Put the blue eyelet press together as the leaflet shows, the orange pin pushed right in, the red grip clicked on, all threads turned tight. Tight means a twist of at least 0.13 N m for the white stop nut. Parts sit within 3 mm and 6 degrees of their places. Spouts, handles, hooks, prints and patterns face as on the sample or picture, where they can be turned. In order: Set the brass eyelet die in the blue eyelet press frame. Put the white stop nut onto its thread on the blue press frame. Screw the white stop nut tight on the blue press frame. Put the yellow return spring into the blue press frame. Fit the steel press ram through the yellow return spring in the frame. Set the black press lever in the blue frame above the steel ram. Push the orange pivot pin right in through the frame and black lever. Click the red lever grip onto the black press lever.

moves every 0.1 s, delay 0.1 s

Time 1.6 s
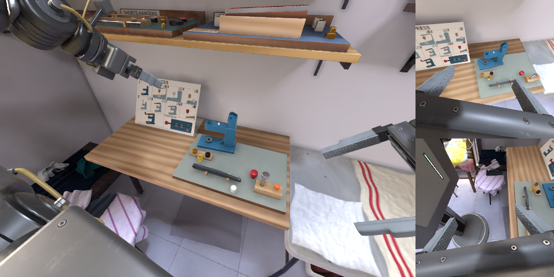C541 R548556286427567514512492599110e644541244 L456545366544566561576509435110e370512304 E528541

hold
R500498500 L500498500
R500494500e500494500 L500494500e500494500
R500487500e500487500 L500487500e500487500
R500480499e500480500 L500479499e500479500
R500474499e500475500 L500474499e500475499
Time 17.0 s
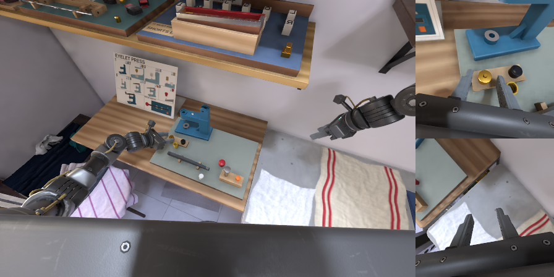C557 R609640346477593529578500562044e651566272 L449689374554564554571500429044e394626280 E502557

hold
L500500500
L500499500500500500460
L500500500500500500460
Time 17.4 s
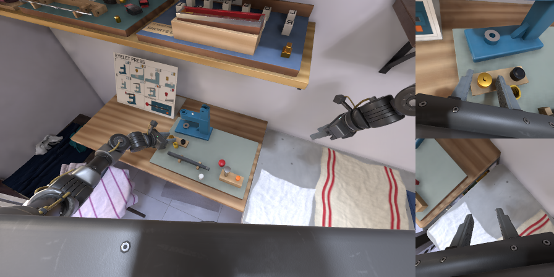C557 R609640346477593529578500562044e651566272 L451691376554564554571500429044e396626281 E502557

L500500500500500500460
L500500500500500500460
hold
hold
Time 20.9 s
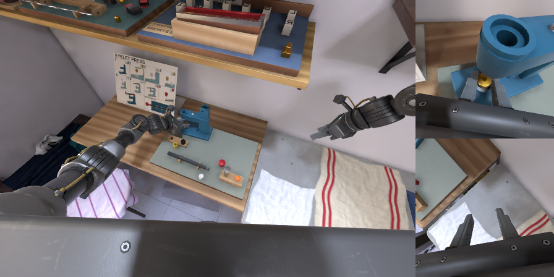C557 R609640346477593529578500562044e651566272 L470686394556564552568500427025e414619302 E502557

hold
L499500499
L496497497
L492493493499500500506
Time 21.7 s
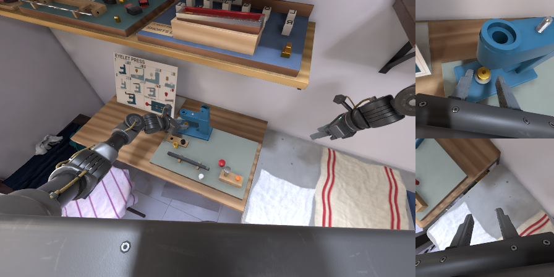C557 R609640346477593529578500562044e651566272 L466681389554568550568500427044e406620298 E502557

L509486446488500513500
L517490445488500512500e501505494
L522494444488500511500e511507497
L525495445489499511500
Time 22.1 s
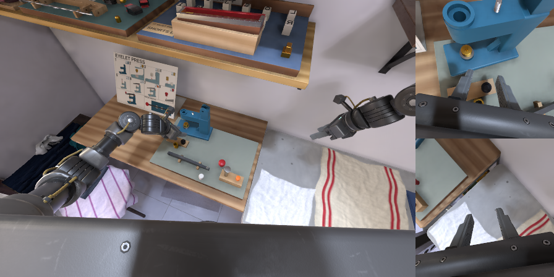C557 R609640346477593529578500562044e651566272 L467675371542582540569500428044e401621293 E502557

L526497445489500511500e521501511
L528499445489500511500e521492522
L528500447489500510500e521482532
L529502448489500510500e521468544
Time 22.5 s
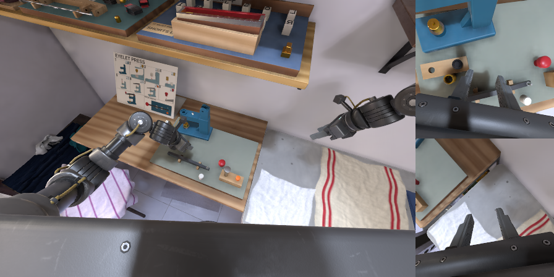C557 R609640346477593529578500562044e651566272 L477673351530591528570500428044e407622296 E502557

L528506448488500511500e528456553
L526511448487499513500e540452554
L520519453486499514500e549463540
L515525461486499515500e553477525
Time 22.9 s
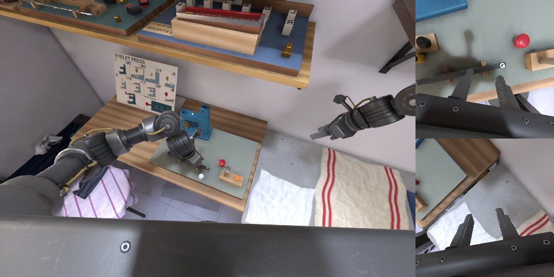C557 R609640346477593529578500562044e651566272 L487675331517597516570500429044e417609312 E502557

L509524474488499512500e542488513
L505519486492500508500e529493506
L501510495496500504500
hold
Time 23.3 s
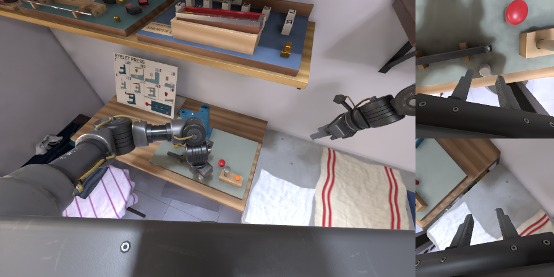C557 R609640346477593529578500562044e650566272 L491683320501600502571500430044e432603319 E502557

hold
L499500500
hold
hold
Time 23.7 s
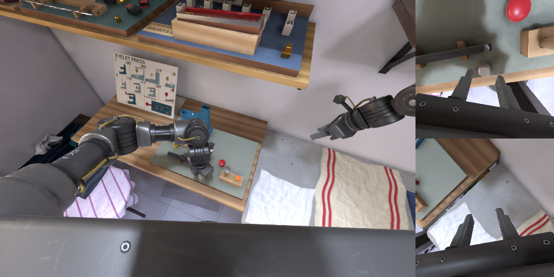C557 R609640346477593529578500562044e651566272 L492685320500600500571500430044e434603319 E502557

L500506500e501498502
L500513500e502496503
L499519501e504495503
L499520501e504496502
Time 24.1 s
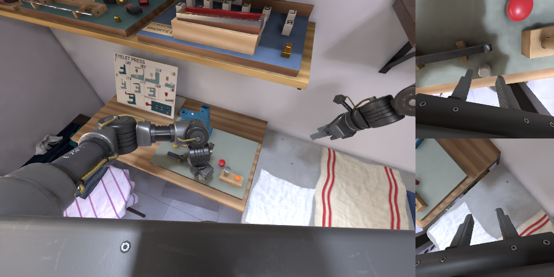C557 R609640346477593529578500562044e651566272 L492687320500600500571500429044e434602320 E502557

L500519500e503500500
L500515499
L500509500
hold
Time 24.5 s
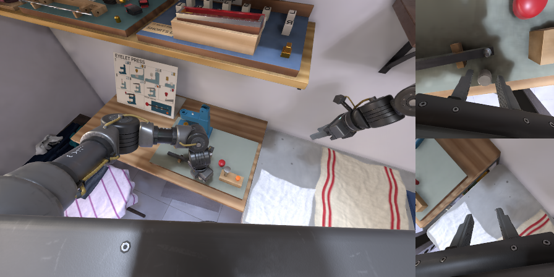C557 R609640346477593529578500562044e651566272 L491694320500600500571500430044e435601320 E502557

hold
L500500500500500500476
hold
hold
hold
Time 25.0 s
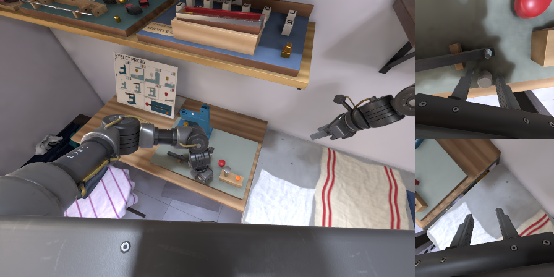C557 R609640346477593529578500562044e651566272 L491695320500600500571500429044e435602320 E502557

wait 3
L500499500500500500493
L500499500500500500504
hold
hold
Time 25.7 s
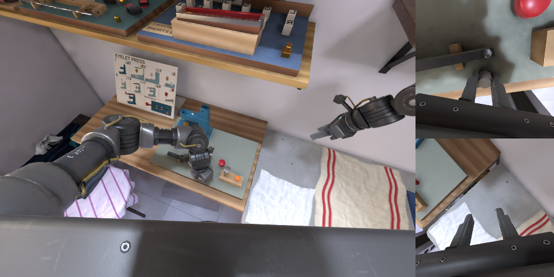C557 R609640346477593529578500562044e651566272 L491695320500600500571500429024e436602320 E502557

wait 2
L500495500501499499500
L501489500502498497500
L501484502506495492500
L502483504509492488500
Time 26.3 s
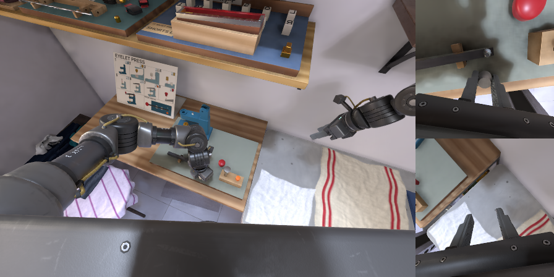C557 R609640346477593529578500562044e651566272 L492692320502600502572500431024e434601320 E502557

L502482506512489486500
L502480508512489486500
L501479510512488486500
L501479512512487487500
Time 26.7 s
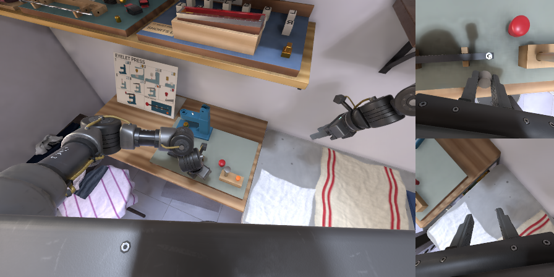C557 R609640346477593529578500562044e651566272 L493685323518597518580497440024e422602319 E502557

L499479514511486488500
L498478517511486488500
L495478520510485488500
L494479522510484489500
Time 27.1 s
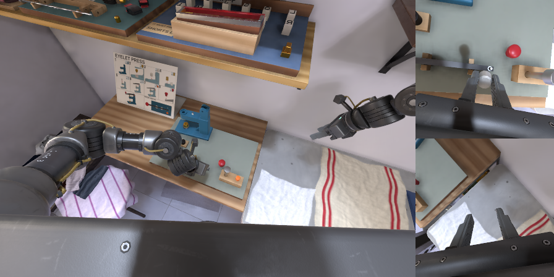C557 R609640346476593529578500562044e651566272 L492677328527589536589491455024e411602316 E502557

L492479526509483490500
L491480529508482491500
L489482532507481491500
L488483533506481492500
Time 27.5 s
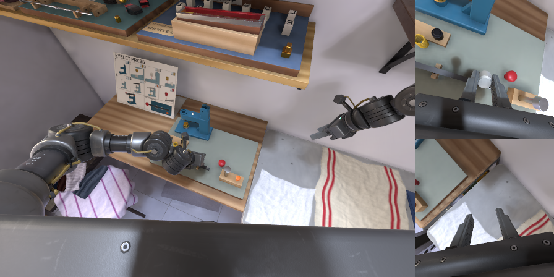C557 R609640346477593529578500562044e651566272 L489670339528581552595483474024e403602313 E502557

L486484536504480493500
L485484538503480494500
L485485540502480494500
L485486540501480494500
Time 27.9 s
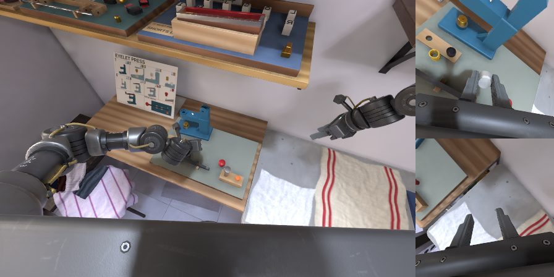C557 R609640346477593529578500562044e651566272 L484664352521576562597475498024e400603311 E502557

L487486540499479494500
L488487539497479495500
L489487538496479496500
L490488536495480496500e531506507
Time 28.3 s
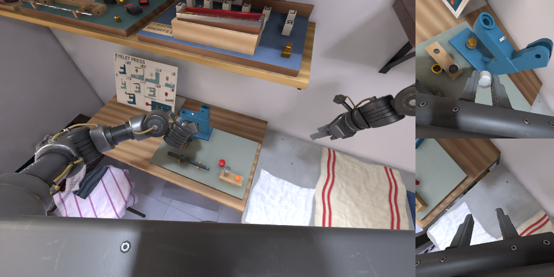C557 R609640346477593529578500562044e651566272 L479659367509576565592468524024e404605311 E502557

L492488533494480496500
L494488531492481496500
L497488527490481496500
L499489524489481495500
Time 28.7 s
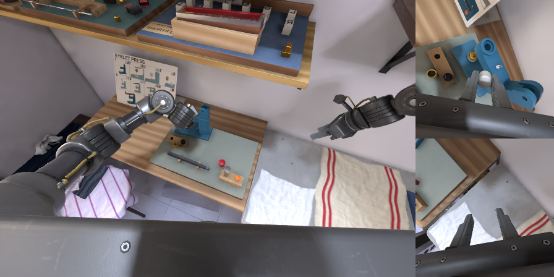C557 R609640346477593529578500562044e651566272 L476654380498581558580467549024e416607314 E502557

L502490520489482495500
L504492517488484495500e530463525
L505493513487484495500e524448530
L503493511486484495500e523447527
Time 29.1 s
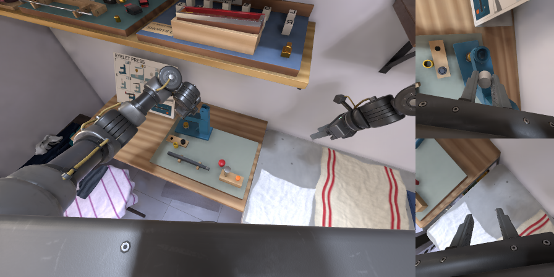C557 R609640346477593529578500562044e651566272 L477651387492589544564471571024e431600321 E502557

L503495508485485494500
L505497506485486494500
L499500500500499500500
hold
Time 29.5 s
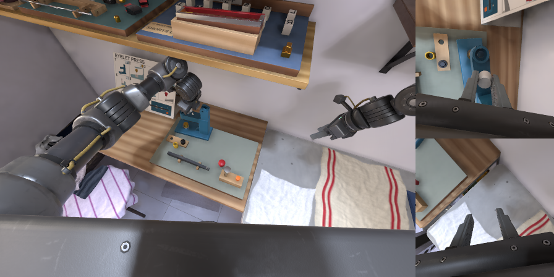C557 R609640346477593529578500562044e651566272 L477650388491593536557475578024e435588327 E502557

hold
hold
hold
L500500500504501498500
L500500500507501496500
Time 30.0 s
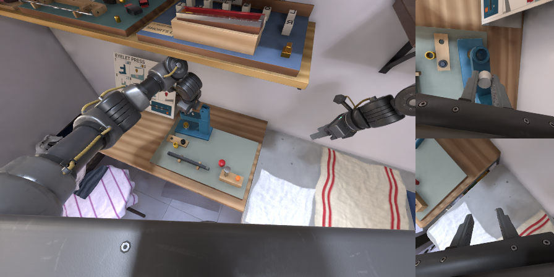C557 R609640346477593529578500562044e651566272 L477650389490593536556475579024e436588327 E502557

L499501500511500494500
L499500501512500493500
L500501501512500493500
L501500501510500494500
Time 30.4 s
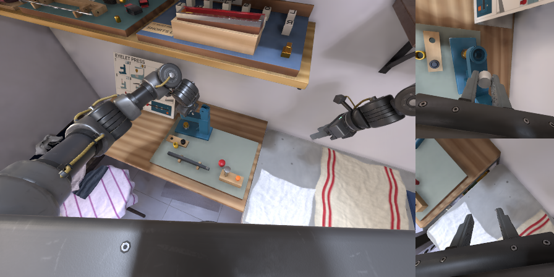C557 R609640346477593529578500562044e651566272 L477650389497588548554461575024e428594324 E502557

L501499500507500496500
hold
hold
hold
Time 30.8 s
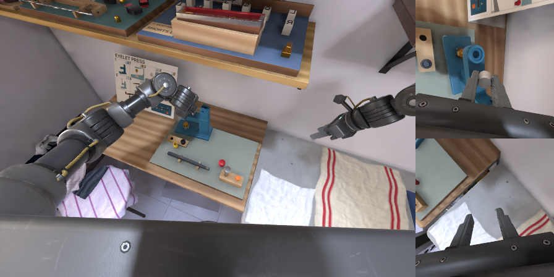C557 R609640346477593529578500562044e651566272 L477650389501584555552453571024e421598321 E502557

hold
L500500500e504511494
Le508522487
Le511529482
Le512529481
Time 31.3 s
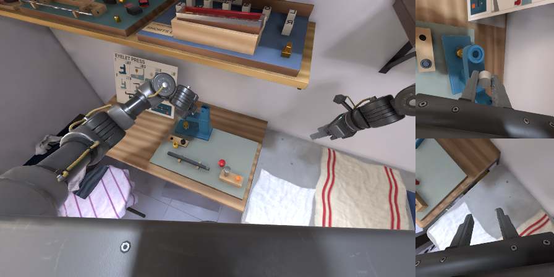C557 R609640346477593529578500562044e651566272 L478650389501584554552453571024e422602319 E502557

Le513528480
L499500500e513526480
Le512523481
Le511520482
